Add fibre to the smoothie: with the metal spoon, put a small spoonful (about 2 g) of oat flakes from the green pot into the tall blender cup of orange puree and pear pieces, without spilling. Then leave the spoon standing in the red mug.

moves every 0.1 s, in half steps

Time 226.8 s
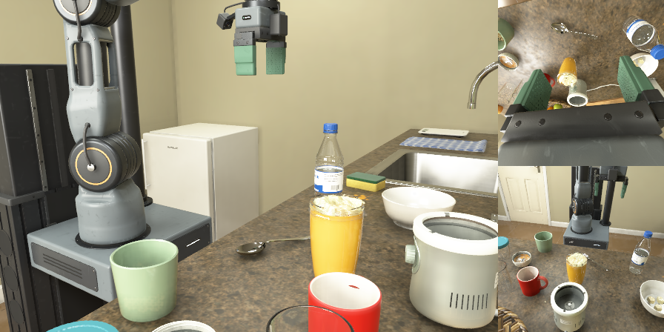C514 R505504444499600500555500583094e422467454

R500500500500500500495
R502506499500506500500
R503514497500516500489
R508528494500530500500
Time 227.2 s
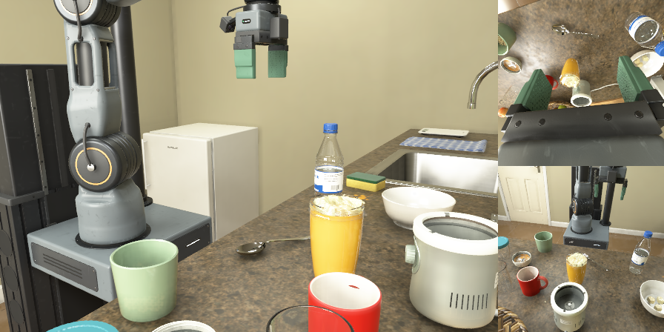C514 R506506443499600500562500578088e422467454

R513544491501548498485
R518560489501564498500
R521570485500574500495
R521574485500580500500
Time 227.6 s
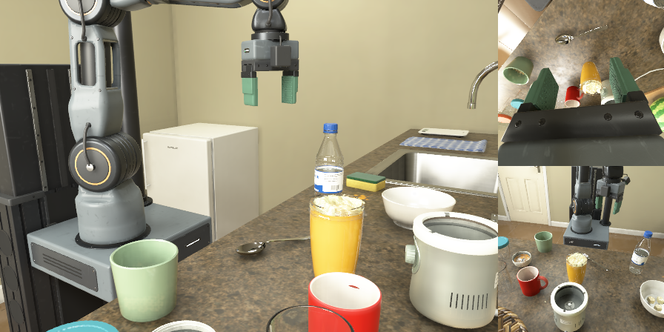C514 R510520441499600500592500539072e425467453

R521576485500582500494
R521576485501582498500
R522576483501584498495
R522576483500584500500
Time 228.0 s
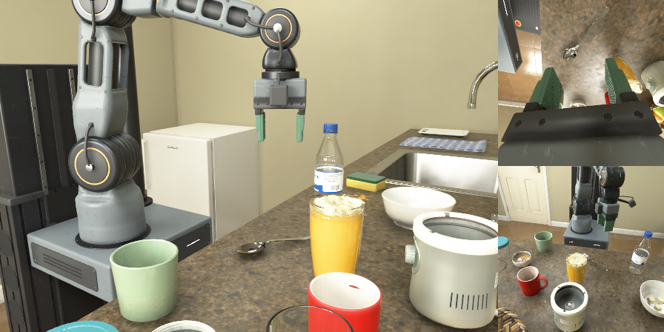C514 R514537437500600500597500477061e431468452

R521574485500582500500
R521576485501580498500
R521576485501576498500
R518572487500564500500
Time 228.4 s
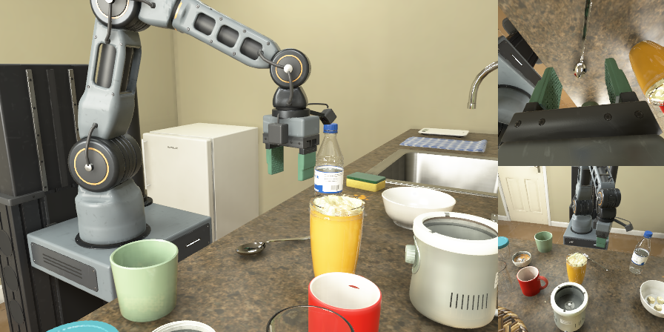C514 R518554434500600500569500427061e440469450

R515564490500550500500
R510550495500534500500
R505534497501518498500
R502518499499506498500
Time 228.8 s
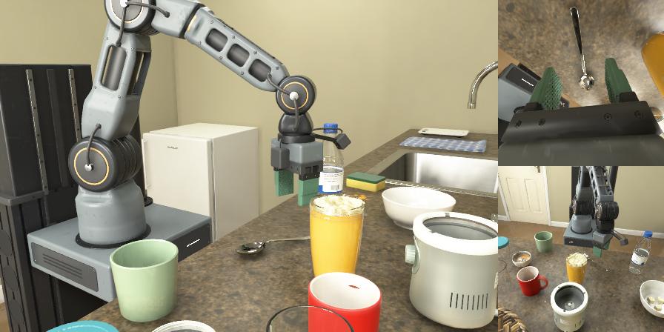C514 R520563433500600500551500414061e447471449

R501506498498502499500
R500500500500500500500
hold
R500498500500500500487
R500506500
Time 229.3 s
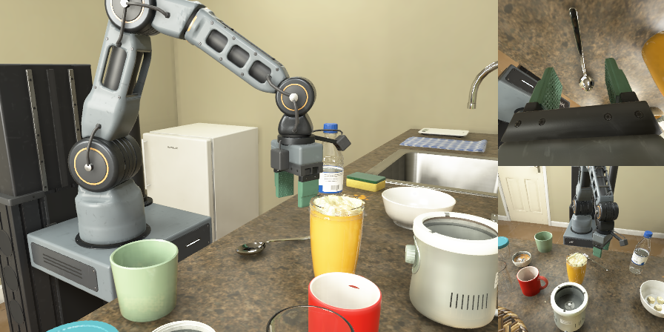C514 R520564433500600500551500414061e448472448

R500518500500500500475
R498536499
R498554501500500500471
R498564501
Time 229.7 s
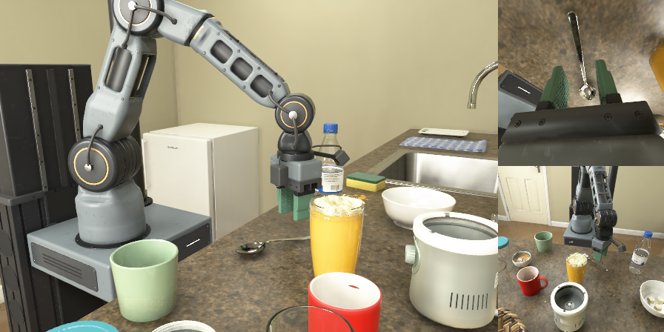C514 R520573433500600500550500414034e451473448

R498564501500502500500
R498554501
R498538499
R498522499
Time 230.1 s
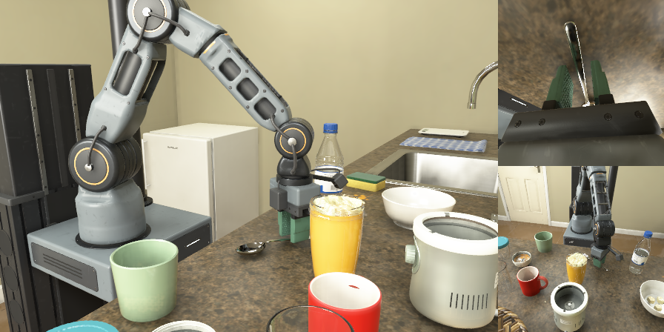C514 R519583433500600500550500413028e457476446

hold
hold
R500500500
R500504500
R500508500
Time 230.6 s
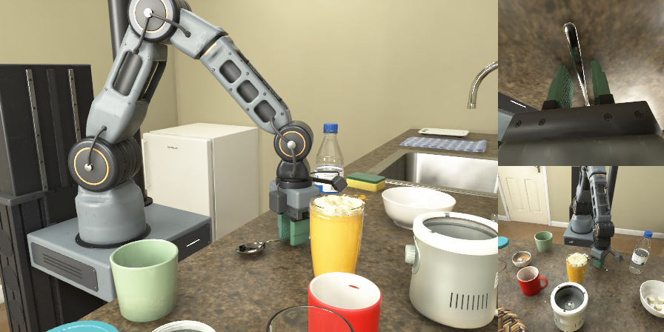C514 R519585433500600500550500413028e458476446

R500510500
R500510500
R500510500
R500500500
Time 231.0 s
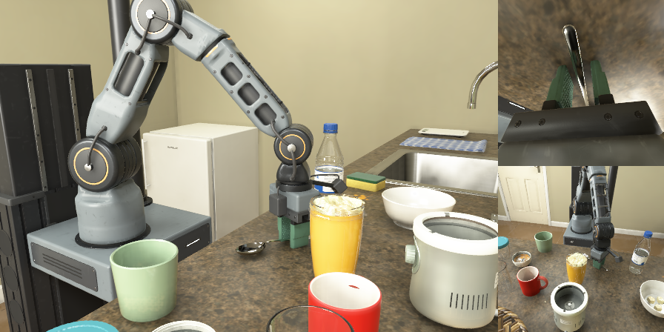C514 R519586433500600500550500413028e459477446

hold
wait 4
R500500500500500500472
hold
hold
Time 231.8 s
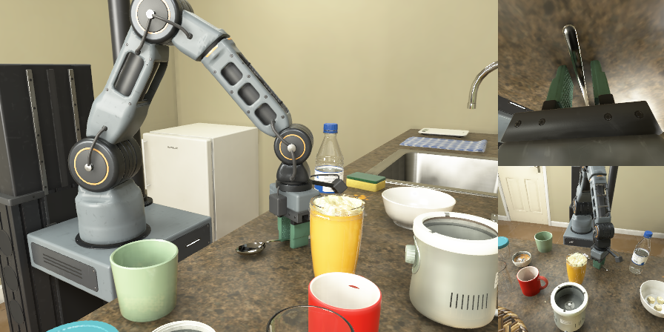C514 R519586433500600500550500413028e459477446

hold
hold
hold
hold
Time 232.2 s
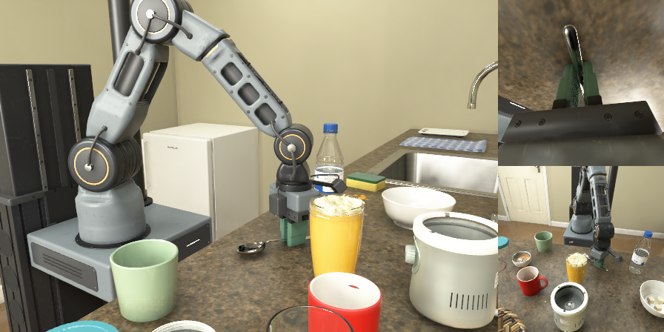C514 R519586433500600500550500413010e459477446

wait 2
R500492500
R500484500
R500468500
R500454500
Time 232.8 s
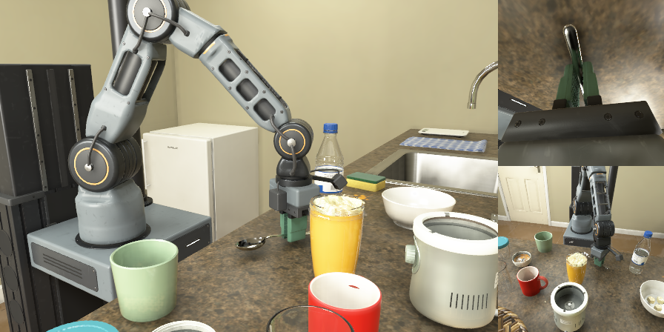C514 R519582433500600500550500413010e457475447

R500450500
R498458499
R500474500
hold
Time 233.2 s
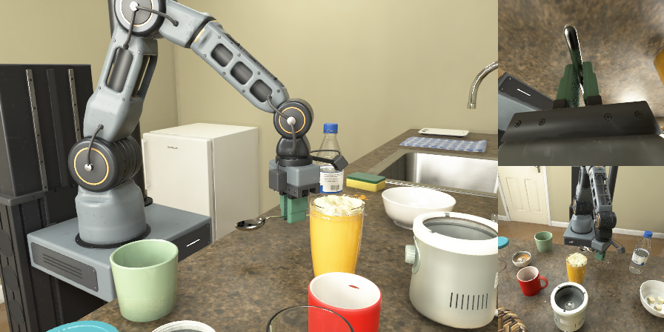C514 R519573433500600500550500413010e452473448

hold
hold
R497490495501500496500
R492476491505500491500
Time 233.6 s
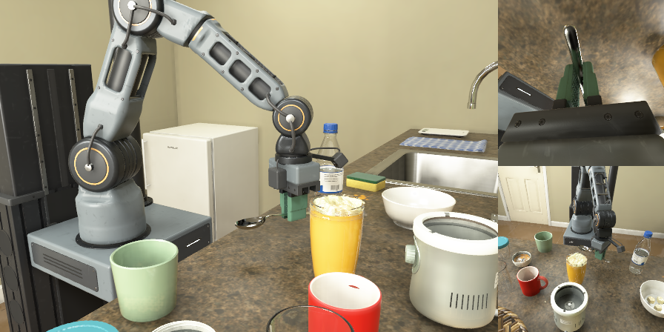C514 R519572433502600501550500413010e451473448

R486456483509500484500
R480440475513500477500
R472424469517500470500
R463414462520498466500
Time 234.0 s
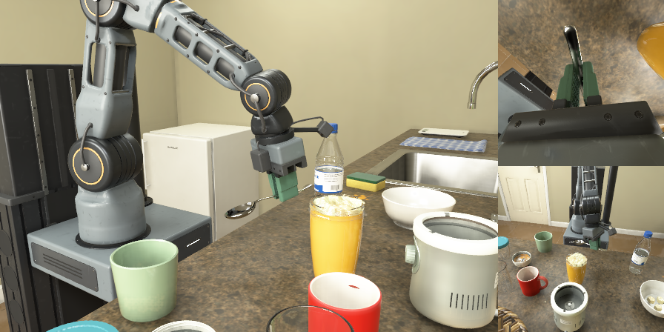C514 R514558427521597512550500413010e436469449

R458416457520498466500
R456424452521500464500
R449434448521500464500
R442442441521498462500
